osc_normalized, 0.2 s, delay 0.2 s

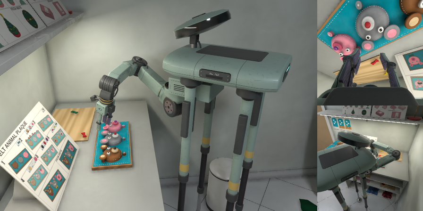R 530 230 106, 29 -4 -96, -9 99 -7, 54. Base. Camera -307 1060 752, 47 -77 -43, -85 -52 1

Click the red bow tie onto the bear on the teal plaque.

[0.132, 0.027, -0.017, -0.029, 0.073, 0.216, 0.10, 0.000, 0.000, 0.000]
